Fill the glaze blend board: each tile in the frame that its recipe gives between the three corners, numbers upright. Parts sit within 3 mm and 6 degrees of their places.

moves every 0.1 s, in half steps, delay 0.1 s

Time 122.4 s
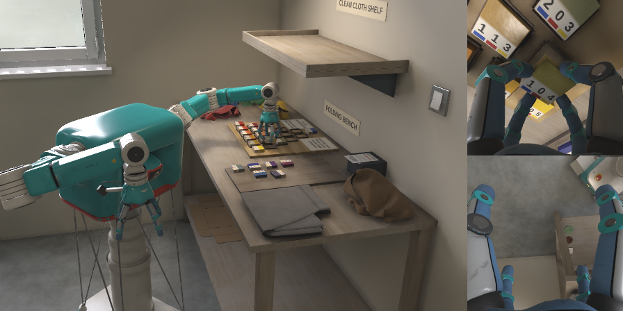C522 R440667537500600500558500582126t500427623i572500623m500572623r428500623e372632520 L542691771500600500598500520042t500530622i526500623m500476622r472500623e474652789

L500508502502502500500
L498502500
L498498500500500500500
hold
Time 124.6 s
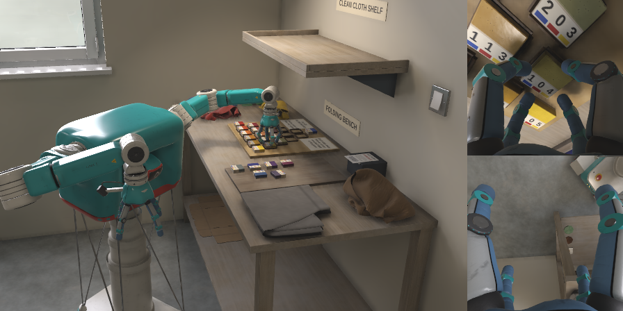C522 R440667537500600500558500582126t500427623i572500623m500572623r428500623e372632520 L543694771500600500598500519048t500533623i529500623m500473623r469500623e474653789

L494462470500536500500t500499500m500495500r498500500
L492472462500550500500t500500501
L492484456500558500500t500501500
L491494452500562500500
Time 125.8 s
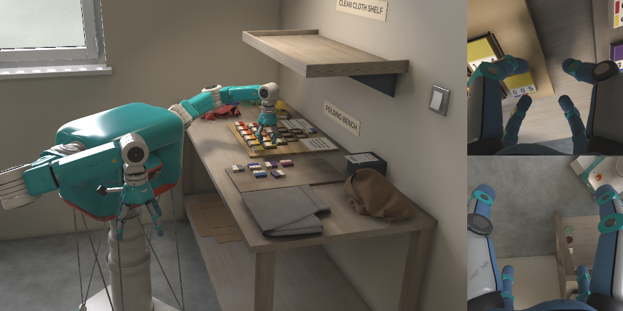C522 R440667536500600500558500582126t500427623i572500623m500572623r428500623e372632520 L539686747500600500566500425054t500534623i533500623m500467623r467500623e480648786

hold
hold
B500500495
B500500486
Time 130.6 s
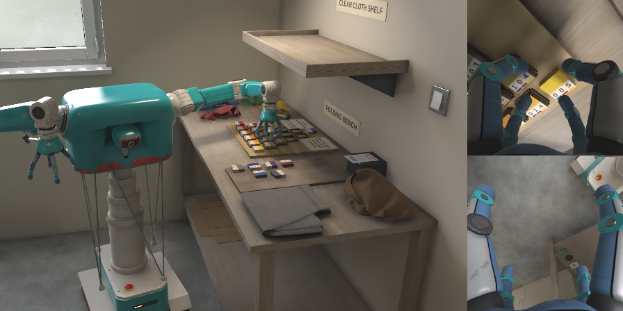C522 R355668619500600500590500544126t500427623i572500623m500572623r428500623e287632637 L542686757500600500521500402054t500534623i533500623m500467623r467500623e509649820

hold
hold
L500500482 B500500500
L498504462
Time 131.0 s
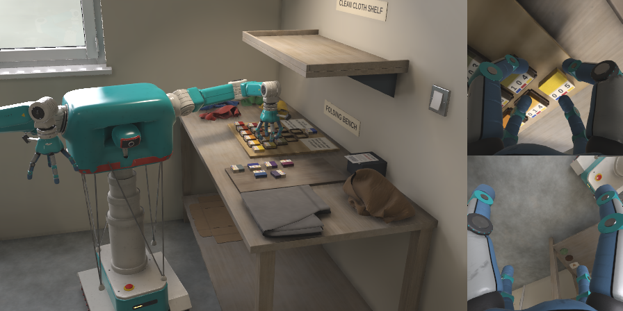C522 R355668619500600500590500544126t500427623i572500623m500572623r428500623e287632637 L542686757500600500521500402054t500534623i533500623m500467623r467500623e509649820

L499506438500498500500
L499508424
L497510416500498500500
L497510414
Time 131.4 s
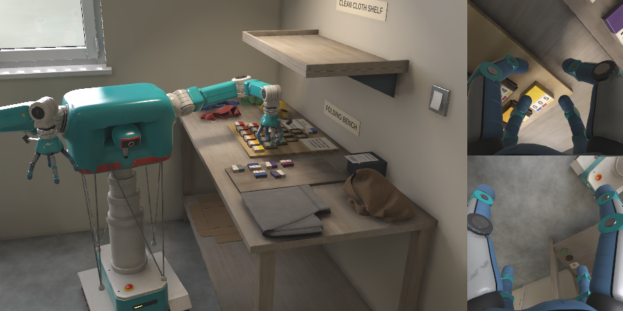C522 R355667619500600500590500544126t500427623i572500623m500572623r428500623e287632637 L542688745500600500522500402054t500534623i533500623m500467623r467500623e514642811

L499508416
L499508420498498500500
L499508428
L499508440500498498500
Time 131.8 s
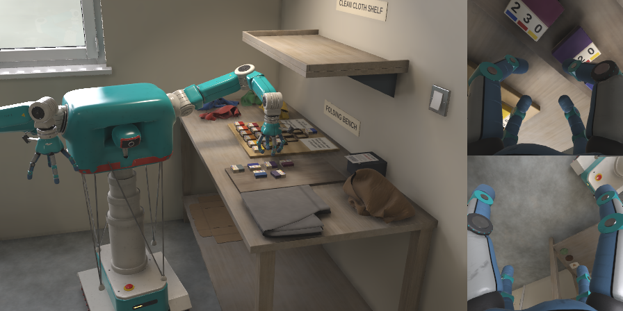C522 R354667619500600500590500544126t500427623i572500623m500572623r428500623e287632637 L541690726499600500523501403054t500534623i533500623m500467623r467500623e517626793

L498504460
L498500478e500494476
L498498492
hold
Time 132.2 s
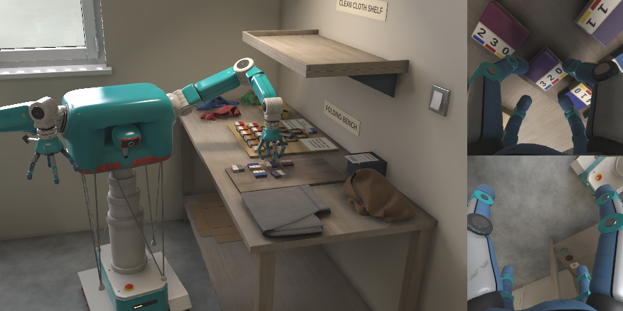C522 R354668619500600500590500544126t500427623i572500623m500572623r428500623e287632637 L541692716500600501524501403054t500534623i533500623m500467623r467500623e516619781

hold
L500510502
L500522504
L500526504
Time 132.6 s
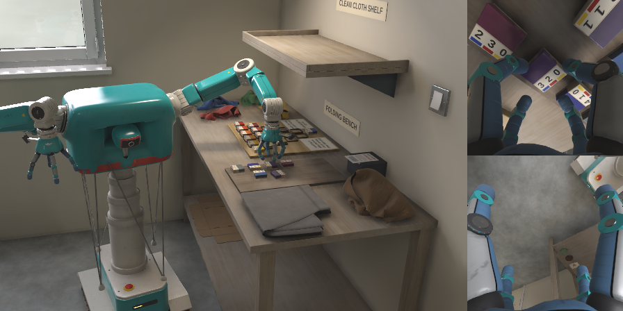C522 R354667619500600500590500544126t500427623i572500623m500572623r428500623e287632637 L541693716500600500524500403054t500534623i533500623m500467623r467500623e516619781

L500522504498500500500t500497500i496500500m500503500r504500500
L500516502t500490500i495500500m500509500r505500500
L500508502m500506500
L498502500t500496500i495500500r505500500
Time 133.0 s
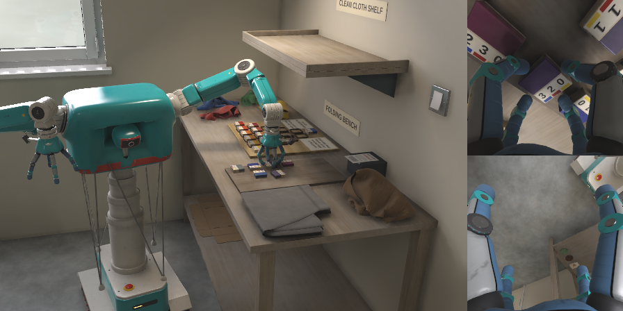C522 R354667619500600500590500544126t500427623i572500623m500572623r428500623e287632637 L541698717500600500524500403049t500531623i531500623m500469623r469500623e517620780

Lt500501500i495500500m500499500r505500500
Lt500499500i497500500m500501500r501500500
Lt500494498i494500498m500507498r505500498
L500496502t500490497i489500496m500513496r511500496
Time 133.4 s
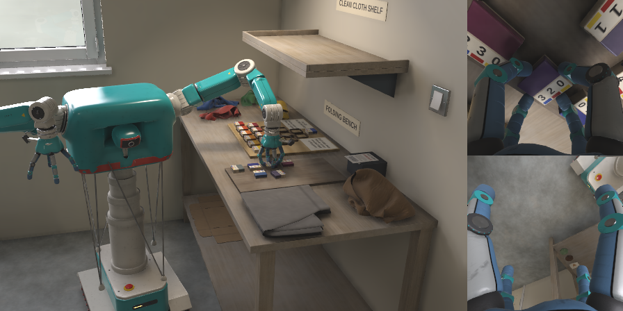C522 R354667619500600500590500544126t500427623i572500623m500572623r428500623e287632637 L541699716500600500524500403045t500528623i528500624m500470623r471500623e517620780

L500482502t500488496i485500494m500517494r515500494
L500464502
L500454510r514500495
L504452522m500515495
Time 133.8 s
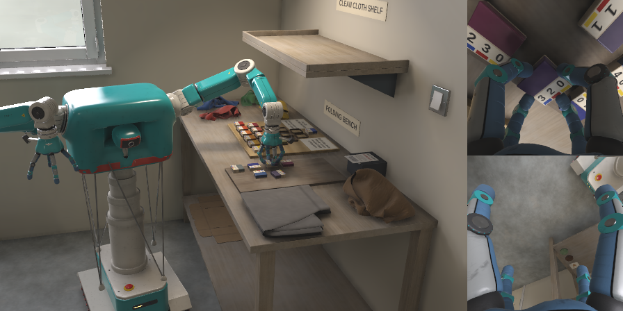C522 R354668619500600500590500544126t500427623i572500623m500572623r428500623e287632637 L541695717500600500524500403041t500526623i527500623m500472623r472500623e516620781

L508464542
L511480562
L515490584
L519496600e493580590
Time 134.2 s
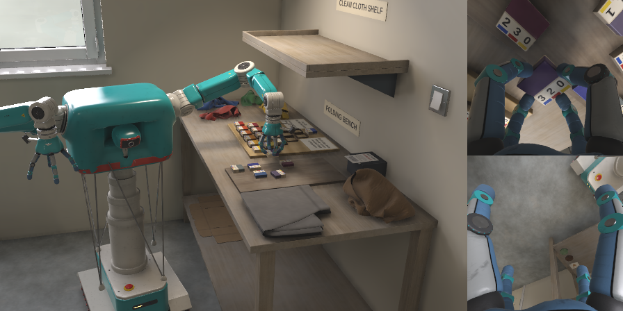C522 R354668619500600500590500544126t500427623i572500623m500572623r428500623e287632637 L543688725500600499524499403041t500526623i527500623m500472623r472500623e517625793

L519498606
L519498606
L519498604
L521498606
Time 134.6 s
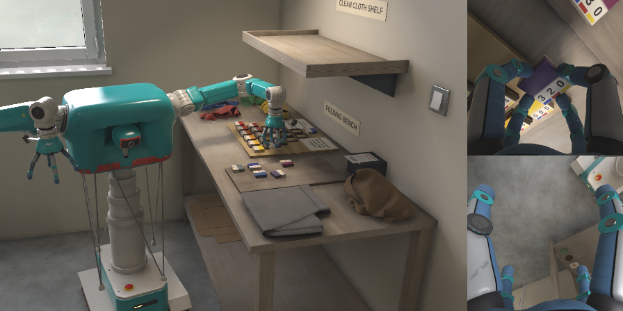C522 R354667619500600500590500544126t500427623i572500623m500572623r428500623e287632637 L547688750500600499524499403041t500526623i527500623m500472623r472500623e512647815

L519498604
L519498604
L519498604
L519498604
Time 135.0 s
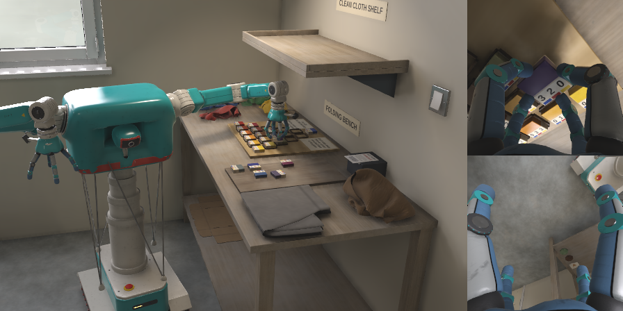C522 R354667619500600500590500544126t500427623i572500623m500572623r428500623e287632637 L551688771500600499524499403041t500526623i527500623m500472623r472500623e505654824

L519498604
L519498604
L519498604
L521498604
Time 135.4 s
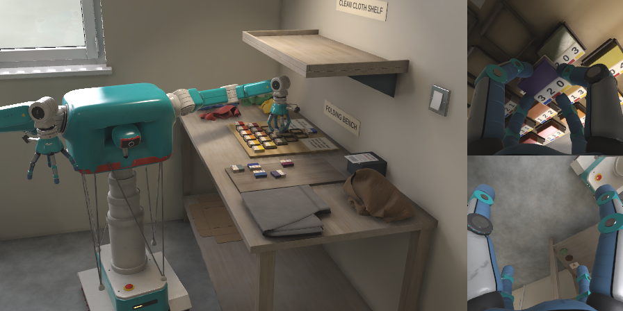C522 R354667619500600500590500544126t500427623i572500623m500572623r428500623e287632637 L556688797500600499524499403041t500526623i527500623m500472623r472500623e496658833

L521498604
L519498602
L515500588
L513504570502502500500
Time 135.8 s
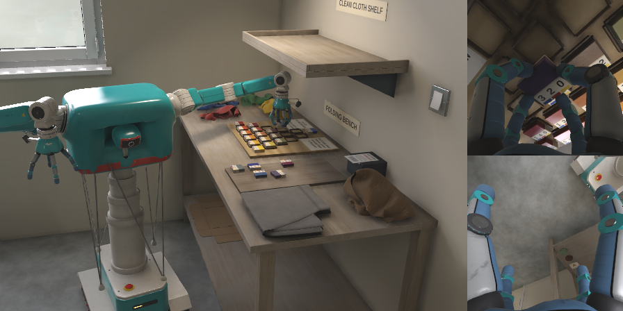C522 R354667619500600500590500544126t500427623i572500623m500572623r428500623e287632637 L560688817500600499524499403041t500526623i527500623m500472623r472500623e493656835

L509512548
L506518530
L502518514
L500514504
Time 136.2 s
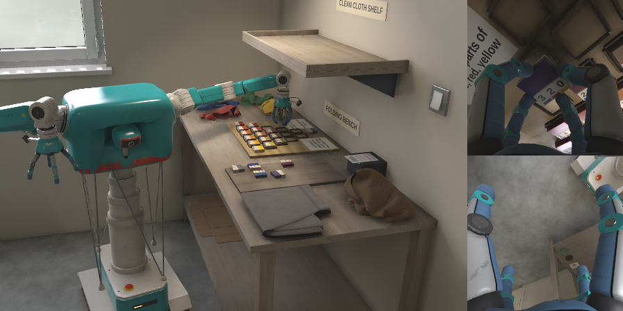C522 R354667619500600500590500544126t500427623i572500623m500572623r428500623e287632637 L562691829500600500523500403041t500526623i527500623m500472623r472500623e492656836

hold
L500500500
hold
hold
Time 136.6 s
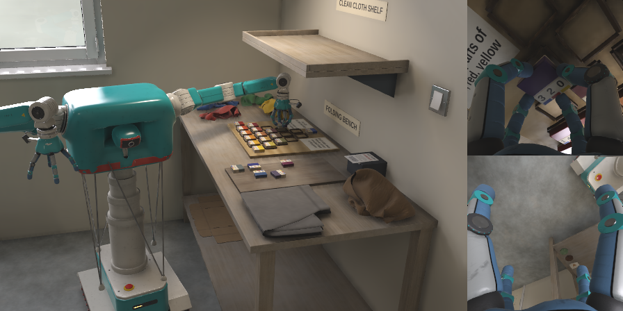C522 R354667619500600500590500544126t500427623i572500623m500572623r428500623e287632637 L562693829500600500523500403041t500526623i527500623m500472623r472500623e492657836

L502502502
L502508502
L502512500
L500514500
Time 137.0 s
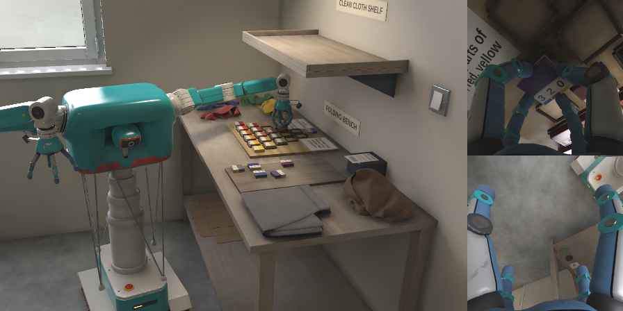C522 R354667619500600500590500544126t500427623i572500623m500572623r428500623e287632637 L562694829500600500523500403041t500526623i527500623m500472623r472500623e492657836

L500510502
L500506502
hold
hold
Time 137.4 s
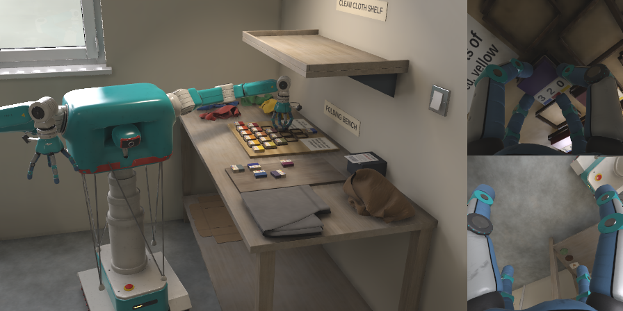C522 R354667619500600500590500544126t500427623i572500623m500572623r428500623e287632637 L562697830500600500523500403041t500526623i527500623m500472623r472500623e492658836

hold
L500500500t500495498i493500498m500508498r507500498
Lt500501500i499500500m500501500r501500500
Lt500502500i502500500m500499500r499500500
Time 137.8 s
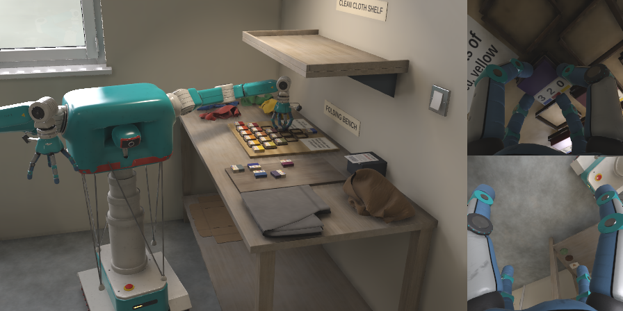C522 R354667619500600500590500544126t500427623i572500623m500572623r428500623e287632637 L563697829500600500523500403041t500526623i527500623m500472623r472500623e492658836

L498494500t500503500i503500500m500497500r497500500
L500484500t500503500i504500500m500496500r496500500
L500472498t500505500i504500500m500495500r495500500
L498464484m500497500r497500500
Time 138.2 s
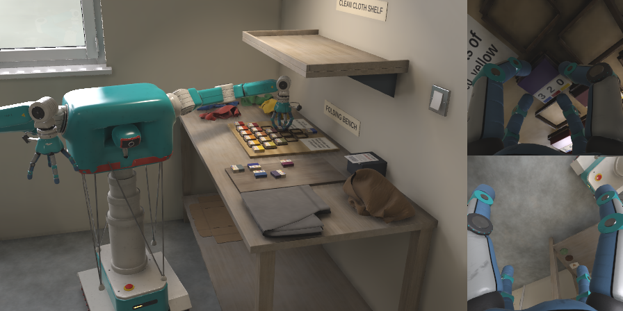C522 R354667619500600500590500544126t500427623i572500623m500572623r428500623e287632637 L562696829500600500523500403047t500530623i530500623m500469623r470500623e492658836

L496464466500498500500
L497472442
L497482422i501500500
L497490408
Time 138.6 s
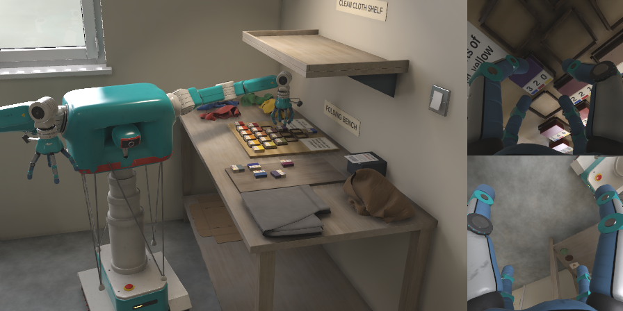C522 R354667619500600500590500544126t500427623i572500623m500572623r428500623e287632637 L562689822500600500524500403054t500534623i533500623m500466623r467500623e494655835

L497494402
L495498400
L495498400498498500500
L495496400e530484470
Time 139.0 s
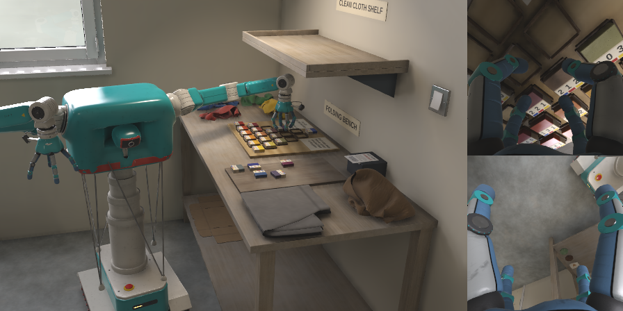C522 R354667619500600500590500544126t500427623i572500623m500572623r428500623e287632637 L561688801500600501524501403054t500534623i534500623m500466623r467500623e499655831

L495496400e532470466
L495498400e530468464
L495498400
L497498400
